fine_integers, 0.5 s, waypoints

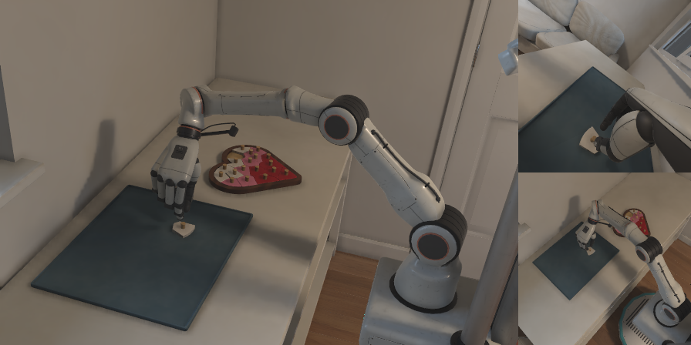R 713 33 855, -1 0 -100, -1 100 0, 5, tips 21 47 176, 22 86 178, 9 62 105, -14 57 93, -31 55 84. Base. Camera 159 1271 1775, 24 -83 -50, -95 -31 7
71314,3258,85546,149,-31365,-76,507,2089,4739,17626,2236,8588,17820,925,6165,10523,-1420,5691,9348,-3062,5519,8442,0,0,0

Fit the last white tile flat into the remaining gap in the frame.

71298,3051,81537,150,-31427,2,510,2103,4759,17630,2224,8579,17815,921,6158,10464,-1427,5700,9348,-2999,5519,8426,5,7,-1
